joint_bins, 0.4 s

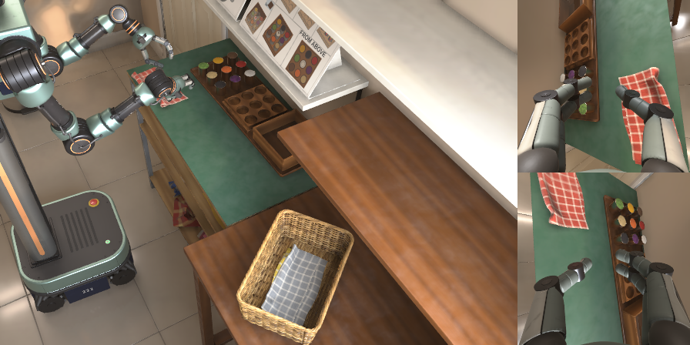R joints 10 -4 109 29 -85 -5, 562 -93 174, 49 53 -69, 81 1 59, 34, tips 0 -26 146, 12 25 147, -12 25 147. L joints 9 -4 109 29 -84 -5, 561 99 172, 50 -53 -68, -81 0 -59, 34, tips 0 26 146, 12 -25 146, -12 -25 147. Torso joints 750. Base. Camera 117 -1568 1484, 30 58 -76, 90 -43 3

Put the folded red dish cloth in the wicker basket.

129 128 127 128 128 128 68 128 128 128 128 128 128 128 128 128 129 128 127 128 128 128 69 128 128 128 128 128 128 128 128 128 128 86 162 154
